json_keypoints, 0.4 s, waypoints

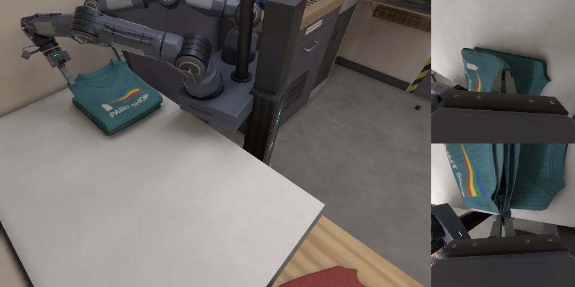R 504 158 149, -47 10 -88, 86 -18 -48, 6. L 557 391 148, -47 10 -88, 86 -19 -48, 7. Base. Camera -403 829 756, 34 -57 -75, -85 -52 0
{"right": {"points": [559.5, 145.8, 254.0, 492.4, 160.0, 154.7, 514.9, 155.2, 142.3]}, "left": {"points": [613.4, 379.0, 253.5, 568.3, 388.8, 141.9, 545.5, 393.7, 154.7]}, "base": [0.0, 0.0, 0.000]}

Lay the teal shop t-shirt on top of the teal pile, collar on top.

{"right": {"points": [576.9, 143.0, 221.4, 515.5, 156.2, 118.5, 537.7, 151.5, 107.6]}, "left": {"points": [630.1, 377.6, 221.2, 590.9, 385.9, 107.3, 568.0, 390.9, 118.6]}, "base": [0.3, 0.0, 0.000]}
